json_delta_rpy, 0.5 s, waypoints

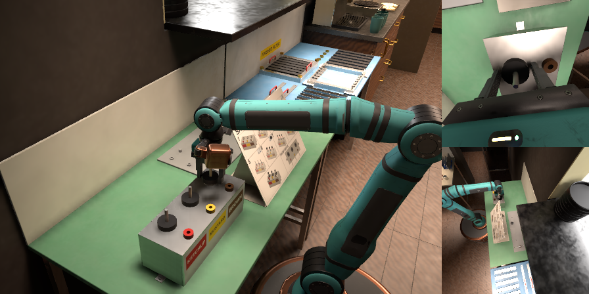R 457 92 946, 0 0 -100, -99 -11 0, 64. Base. Camera -27 892 1666, 41 -73 -54, -86 -51 3

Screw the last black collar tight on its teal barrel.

{"arm": {"rotation": {"roll": 0.0, "pitch": 0.1, "yaw": -3.3}, "grip": 0.39}, "base": {"forward": 0.0, "left": 0.2, "turn_left": 0.0}}
